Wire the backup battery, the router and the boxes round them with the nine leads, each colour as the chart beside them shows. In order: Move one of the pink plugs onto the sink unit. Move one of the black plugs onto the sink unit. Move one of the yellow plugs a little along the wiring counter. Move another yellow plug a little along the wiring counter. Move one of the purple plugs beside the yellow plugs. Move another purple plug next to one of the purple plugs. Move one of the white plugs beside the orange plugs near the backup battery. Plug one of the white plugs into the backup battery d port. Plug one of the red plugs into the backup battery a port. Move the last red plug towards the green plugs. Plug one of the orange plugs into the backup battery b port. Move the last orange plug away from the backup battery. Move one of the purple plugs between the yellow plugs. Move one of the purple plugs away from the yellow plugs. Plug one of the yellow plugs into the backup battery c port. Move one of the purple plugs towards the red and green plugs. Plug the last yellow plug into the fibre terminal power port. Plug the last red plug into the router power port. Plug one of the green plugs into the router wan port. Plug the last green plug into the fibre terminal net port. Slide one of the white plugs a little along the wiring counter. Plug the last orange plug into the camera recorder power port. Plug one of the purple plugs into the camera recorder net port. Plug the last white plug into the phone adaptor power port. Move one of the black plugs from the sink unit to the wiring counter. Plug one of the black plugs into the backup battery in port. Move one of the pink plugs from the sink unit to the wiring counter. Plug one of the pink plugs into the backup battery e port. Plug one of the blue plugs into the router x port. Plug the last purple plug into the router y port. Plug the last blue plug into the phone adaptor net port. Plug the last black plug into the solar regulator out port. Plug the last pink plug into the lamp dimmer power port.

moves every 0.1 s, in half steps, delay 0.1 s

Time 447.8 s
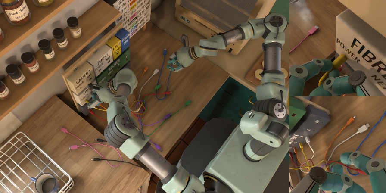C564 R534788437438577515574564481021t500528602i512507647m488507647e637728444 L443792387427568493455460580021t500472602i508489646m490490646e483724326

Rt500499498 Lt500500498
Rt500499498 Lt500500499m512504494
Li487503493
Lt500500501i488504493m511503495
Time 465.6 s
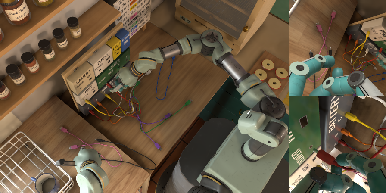C564 R468794405436573478556525421014t500529602i507502644m492503645e575744433 L449760320472576558467435569021t500472602i512493646m489493646e481732219

hold
hold
R504496499
hold
R501496502497500497500 Lt500499501
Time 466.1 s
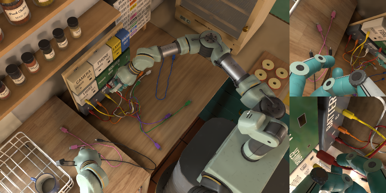C564 R468794404437574476558523422014t500529602i507502644m492503645e574744433 L449760320472576558467435569020t500473600i512493646m489493646e481732219

R495496504495496494500 Lt500499502
R491496505492494494500 Lt500499502
hold
Lt500500498
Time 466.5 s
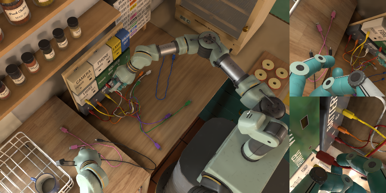C564 R466794405440575472560519422014t500529602i507502644m492503645e572745432 L449760320472576558467435569021t500472602i512493646m489493646e481732219

hold
Lt500501498
hold
hold
Lt500500501
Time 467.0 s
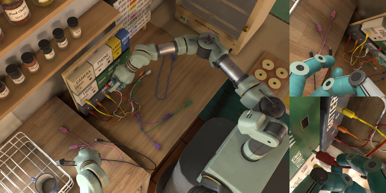C564 R466794405440575471560518422014t500529602i507502644m492503645e572745432 L449760320472576558467435569020t500472599i512493646m489493646e481732219

R503496500
Lt500499502
R503494500 Lt500499502
hold
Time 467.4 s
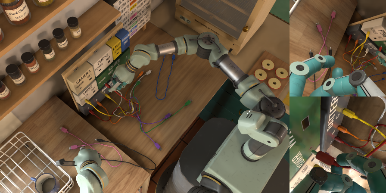C564 R466794405440575471560518422014t500529602i507502644m492503645e572745432 L449760320472576558467435569021t500472602i512493646m489493646e481732219

Lt500501498
hold
Lt500501498
R504498499499502498500
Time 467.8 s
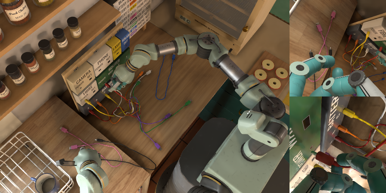C564 R466794405440575471560518422014t500529602i508502644m492503645e572745432 L449760320472576558467435569020t500472600i512493646m489493646e481732219

R503498497498506491500
R502500496496510485500 Lt500500501
R500500497496508485500
Lt500499502
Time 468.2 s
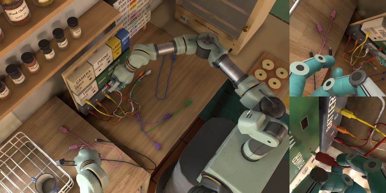C564 R466794405443578472558514420014t500529602i508502644m492503645e570743430 L449760320472576558467435569020t500472600i512493646m489493646e481732219

R504498499497502497500 Lt500499502
R504496499
Lt500500498
Lt500501497
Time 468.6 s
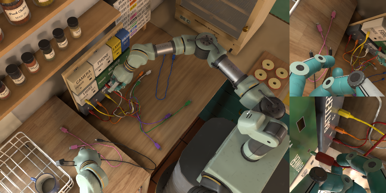C564 R466794405444578472558512419014t500529602i508502644m492503645e569743430 L449760320472576558467435569021t500471602i512493646m489493646e481732219

R502498499 Lt500501498
R497498500499502498500
R493500501
R491500502 Lt500500501
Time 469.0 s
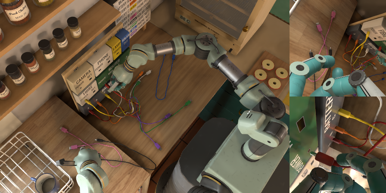C564 R465795405445578472557511419014t500529602i508502644m492503645e568743429 L449760320472576558467435569020t500472600i512493646m489493646e481732219

R491498502
R495498504 Lt500499502
hold
hold
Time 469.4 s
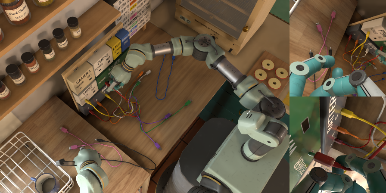C564 R464795405445578472557511419010t500529602i505502643m495503644e567744428 L449760320472576558467435569021t500472602i512493646m489493646e481732219

Lt500501498
R503496500
hold
Rt500499498
Rt500499497
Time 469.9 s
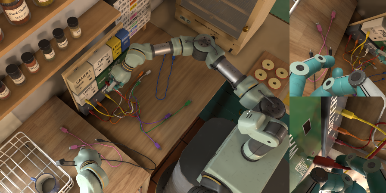C564 R463795405445578472557511419011t500528601i505502643m494502644e567744428 L449760320472576558467435569020t500473600i512493646m489493646e481732219

R506498498 Lt500500501
R507500496 Lt500499501
R510502494 Lt500499502
R510502494t500500501 Lt500499502
R510502494
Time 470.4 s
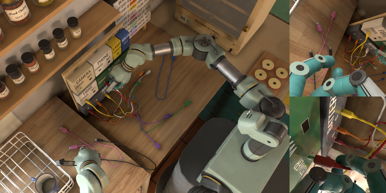C564 R464795405445578472557511419011t500528599i505502643m494502644e567744428 L449760320472576558467435569021t500472601i512493646m489493646e481732219

Rt500500502 Lt500501498
Rt500501502
hold
Rt500500498
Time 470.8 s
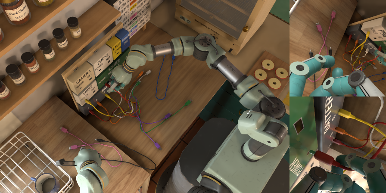C564 R465796404445578472557511419011t500528602i505502643m494502644e568744429 L449760320472576558467435569020t500472600i512493646m489493646e481732219

hold
hold
R500494497 Lt500499501
R498494494 Lt500499502
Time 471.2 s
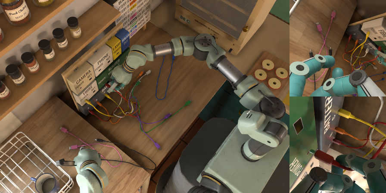C564 R465796404445578472557511419011t500528599i505502643m494502644e568744429 L449760320472576558467435569020t500472600i512493646m489493646e481732219

R496492493t500500501 Lt500499502
R496492493t500500502
Lt500500498
Rt500500502
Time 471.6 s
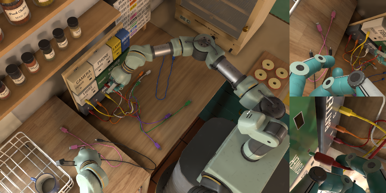C564 R463795403445578472557511419011t500528601i505502643m494502644e567743428 L449760320472576558467435569021t500472602i512493646m489493646e481732219

Lt500501498
Rt500500498
hold
Lt500500501
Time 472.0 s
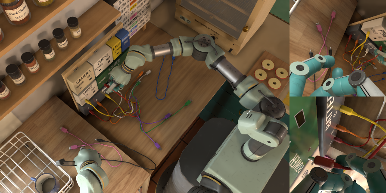C564 R463795403445578472557511419011t500528600i505502643m494502644e567743428 L449760320472576558467435569020t500472599i512493646m489493646e481732219

hold
R504498499 Lt500499502
R504500499t500500501 Lt500499502
R506502500
R506504500t500500502 Lt500501498
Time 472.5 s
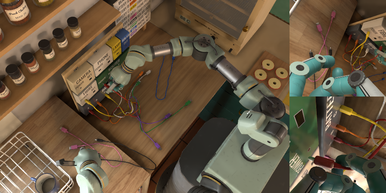C564 R463795403445578472557511419011t500528600i505502643m494502644e567744428 L449760320472576558467435569021t500471602i512493646m489493646e481732219

Rt500500502
Lt500501498
R504498502t500500498
hold
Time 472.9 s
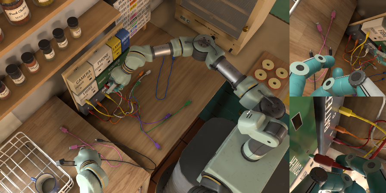C564 R464796403445578472557511419011t500528602i505502643m494502644e567744428 L449760320472576558467435569020t500472600i512493646m489493646e481732219

Lt500500501
hold
R504498499 Lt500499502
R506498500t500500501 Lt500499502
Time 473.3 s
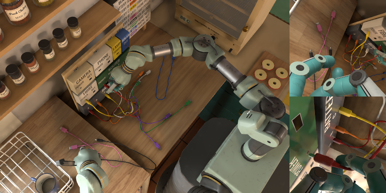C564 R464796403445578472557511419011t500528599i505502643m494502644e567744428 L449760320472576558467435569020t500472601i512493646m489493646e481732219

R504500502
Rt500500502 Lt500500498
R503498503t500500502 Lt500501497
R501498502 Lt500501498
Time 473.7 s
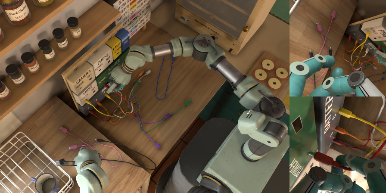C564 R464796404445578472557511419011t500528601i505502643m494502644e567744428 L449760320472576558467435569021t500472600i512493646m489493646e481732219

R500496503t500500498
R500496503
R500496503 Lt500500501
R500496503
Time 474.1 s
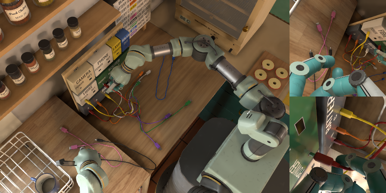C564 R463796404445578472557511419011t500528600i505502643m494502644e566744428 L449760320472576558467435569020t500472600i512493646m489493646e481732219

R500496503 Lt500499502
R501496504t500500501
R501496504
Rt500500502 Lt500501498
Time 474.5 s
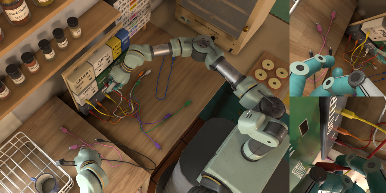C564 R463796405445578472557511419011t500528600i505502643m494502644e566744427 L449760320472576558467435569021t500471602i512493646m489493646e481732219

Rt500500502
hold
Rt500500498
hold
Lt500500501
R507494499 Lt500499501
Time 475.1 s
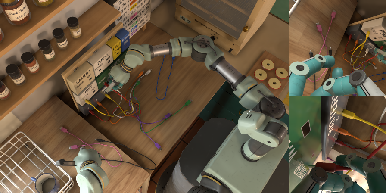C564 R462796405445578472557511419011t500528600i505502643m494502644e566745427 L449760320472576558467435569020t500473600i512493646m489493646e481732219

R512492498503504500500 Lt500499502
R524488498507508499500t500500501 Lt500499502
R538486499513516500500t500500502
R552482500517522499500 Lt500501498
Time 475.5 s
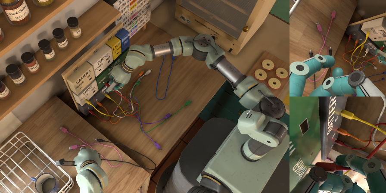C564 R465795405444579476554513417011t500528600i505502643m494502644e568742429 L448760320472576558467435569021t500472602i512493646m489493646e481732219

R561482501520528496500t500500502
R562482503520532493500
R559486505520536493500t500500498
R556490511519538492500
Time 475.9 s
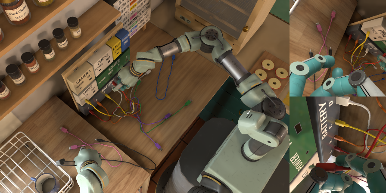C564 R474793406444582495541522411011t500528602i505502643m494502644e573732431 L449759320472576558467435569020t500473600i512493646m489493646e481732219

R551494514519540492500 Lt500500501
R549496519518540490500 Lt500499501
R548498520517540489500 Lt500499502
R548500523517540489500t500500501 Lt500499502
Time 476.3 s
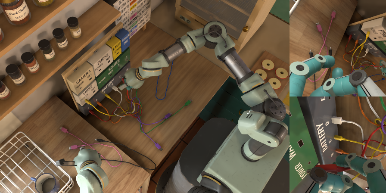C564 R482793409449585515522530407011t500528599i505502643m494502644e574724430 L449760320472576558467435569021t500472601i512493646m489493646e481732219

R545502525517540486500
R545506525517540486500t500500502 Lt500501498
R542510525516540484500t500500502e469472466
R543514526514542483500
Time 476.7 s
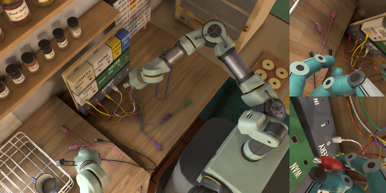C564 R489794414460586533504537407011t500528602i505502643m494502644e571719426 L449760320472576558467435569020t500472600i512493646m489493646e481732219

R542516528513542484500t500500498
R544518528513544484500
R543522529513544484500
R542526528511544483500 Lt500499501
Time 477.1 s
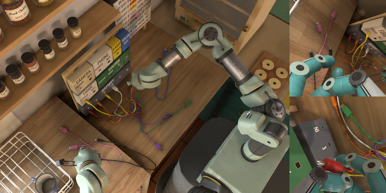C564 R496797419477586546486544411011t500528600i505502643m494502644e566717421 L449760320472576558467435569020t500473600i512493646m489493646e481732220

R540530526510542481500 Lt500499502
R539534525507542481500t500500501 Lt500499502
R536538524507544481500
R535540526506544482500t500500502 Lt500500498
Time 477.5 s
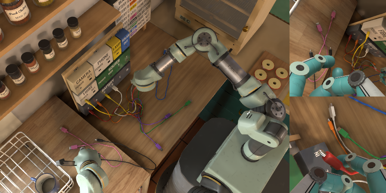C564 R502802423498585553470550419011t500528600i505502643m494502644e561719417 L449760320472576558467435569021t500472602i512493646m489493646e481732220

R533544524506544479500t500500502
R532548525505542481500 Lt500501498
R532554523505542481500t500500498
R529560522506540482500
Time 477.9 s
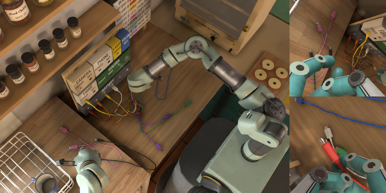C564 R507810427520582554458557429011t500528602i505502643m494502644e555727413 L449760320472576558467435569020t500472599i512493646m489493646e481732220

R528566521506536482500e466584479 Lt500500501
R523568518504532483500e467590476
R517568514503526487500e476590481 Lt500499502
R511560509502518490500t500500501e479580481 Lt500499502
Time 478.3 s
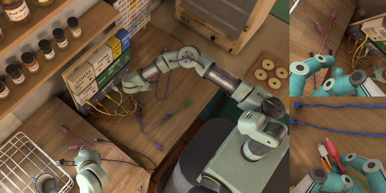C564 R511821430538578550451563439011t500528599i505502643m494502644e550739410 L449760320472576558467435569020t500472601i512493646m489493646e481732220

R509550505e486568486
R506538500502506499500t500500502e490550488 Lt500501498
R504526499t500500502e496534493
R503514500 Lt500501498
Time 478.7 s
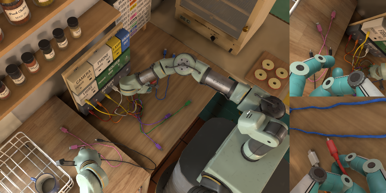C564 R512829431542577548449564442011t500528601i505502643m494502644e548748409 L449760320472576558467435569020t500472600i512493646m489493646e481732219

R503506500500500500500t500500498
hold
Lt500500501
hold
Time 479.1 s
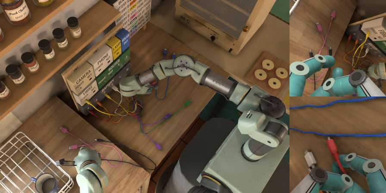C564 R512830431542577548449564442011t500528600i505502643m494502644e548749408 L449760320472576558467435569020t500472600i512493646m489493646e481731219

Lt500499502
Rt500500501 Lt500499502
Ri508506504m493505503
Rt500500502 Lt500500498
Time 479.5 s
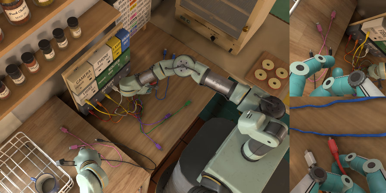C564 R512830431542577548450564442012t500528600i506503644m493503644e548749408 L449760320472576558467435569021t500471602i512493646m489493646e481731219

Rt500500502 Lt500501497
Ri504502501 Lt500501498
Rt500500498
hold
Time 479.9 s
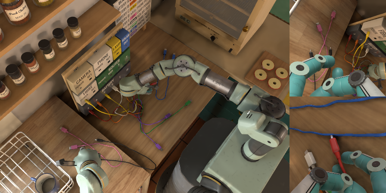C564 R512830431542577548450564442022t500528602i513508647m488507647e548749408 L449760320472576558467435569020t500472600i512493646m489493646e481731219

Lt500500501
hold
Lt500499502
Rt500500501
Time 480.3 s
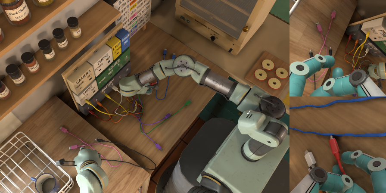C564 R512830431542577548450564442023t500528599i513508647m487507647e548749408 L449760320472576558467435569020t500472601i512493646m489493646e481731219

Rt500500502
Lt500501498
Rt500500502
hold
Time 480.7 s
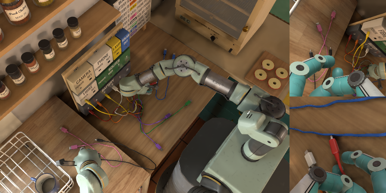C564 R512830431542577548450564442023t500528602i513508647m487507647e548749408 L449760320472576558467435569020t500472600i512493646m489493646e481731219

hold
hold
R506494500497506503500 Lt500500501
R507492502492514506500 Lt500499501
R509488505488524513500t500500499 Lt500499502
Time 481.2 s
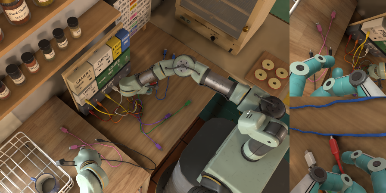C564 R512830431543577547449564443023t500528602i513508647m487507647e549749409 L449760320472576558467435569020t500473600i512493646m489493646e481731219

R509488505483532520500 Lt500499502
R512486505481536524500t500500501
R512486505481538527500t500500501 Lt500501498
R512486505484536524500
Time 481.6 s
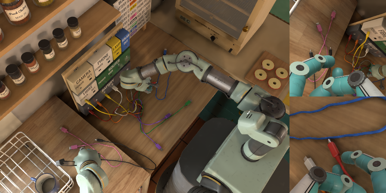C564 R513828431541585533433553447023t500528602i513508647m487507647e554747416 L449760320472576558467435569021t500472602i512493646m489493646e481731219

R512488505485532523500
R514494504490522516500
R514498504495514509500
hold
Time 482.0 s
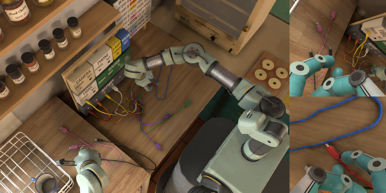C564 R514827432535591520420541456023t500528603i513508647m487507647e560747422 L449760320472576558467435569020t500473600i512493646m489493646e481731219

Lt500499501
Lt500499502
Lt500499502
hold
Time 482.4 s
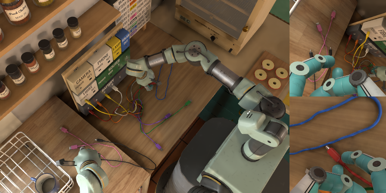C564 R515827432535592519419540457023t500528602i513508647m487507647e560747422 L449760320472576558467435569021t500472601i512493646m489493646e481731219

Lt500500498
Ri488493494m513493493
Lt500501498
Ri488493494m512493494
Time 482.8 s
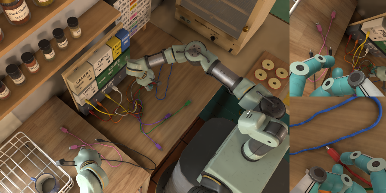C564 R515827432535592519419540457014t500528603i508504644m493503644e560747423 L449760320472576558467435569021t500472600i512493646m489493646e481731219

Ri488494494m511495494
Ri487496493m514496492 Lt500500501
Rm516497490
Rt500500497m518500490 Lt500499502
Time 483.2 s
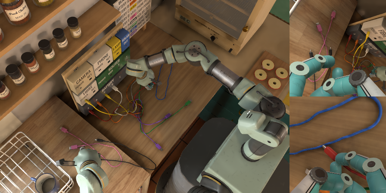C564 R515827432535592519419540457013t500528603i508500644m493500644e560747423 L449760320472576558467435569020t500472600i512493646m489493646e481731219

Rt500499497m519502490 Lt500499502
Rm519502490
Lt500501498
hold
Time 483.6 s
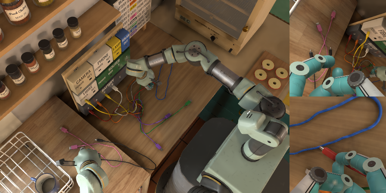C564 R515827432535592519419540457012t500527600i509500644m497504643e560747423 L449760320472576558467435569021t500471602i512493646m489493646e481731219

Lt500501498
hold
hold
Lt500500501
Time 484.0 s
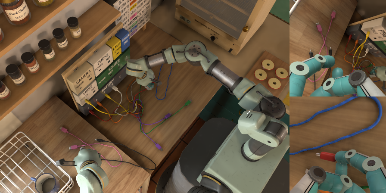C564 R515827432535592519419540457014t500527600i510498645m501507641e560747423 L449760320472576558467435569020t500472600i512493646m489493646e481731219

hold
Ri507504500m490506504 Lt500499502
Rt500500499 Lt500499502
Ri507504499
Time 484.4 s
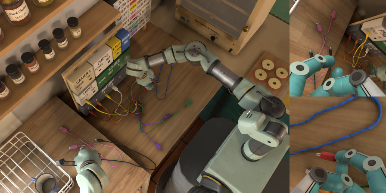C564 R515827432535592519419540457018t500527599i513501644m497510643e560747423 L449760320472576558467435569021t500472602i512493646m489493646e481731219

Ri505505501m488504504 Lt500500498
Rt500500501i500505502m493499502 Lt500501497
Ri498504502m496497501 Lt500501498
Rt500501502i497503502m499496500
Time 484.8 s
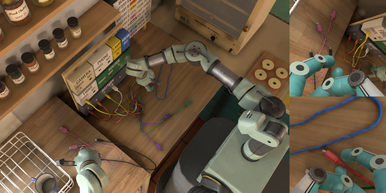C564 R515827432535592519419540457026t500527599i516506646m487511647e560747423 L449760320472576558467435569020t500472599i512493646m489493646e481731219

Rt500501502i497501501m500497500
Rt500501502m500498500 Lt500500501
hold
Rt500500501 Lt500499502
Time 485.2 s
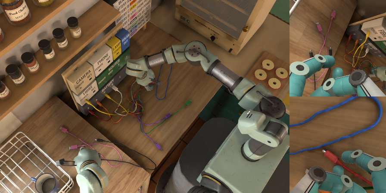C564 R515827432535592519419540457024t500528602i514507647m486508646e560747422 L449760320472576558467435569020t500472600i512493646m489493646e481731219

hold
hold
Lt500501498
R506498500498498501500
